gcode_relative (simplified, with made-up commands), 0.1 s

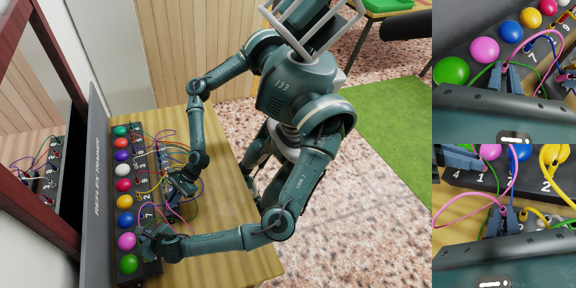R 539 149 60, 66 32 -68, 43 -90 -1, 12. L 644 248 63, 46 -57 -68, -78 -62 0, 12. Base. Camera 511 611 930, -20 -61 -76, -96 29 2

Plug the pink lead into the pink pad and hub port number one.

T1 G91 G1 X1.1 Y0.0 Z1.0 A0.0 B0.0 C0.0 S0.0
T2 G91 G1 X0.1 Y0.1 Z-1.6 A0.0 B0.0 C0.0 S0.0
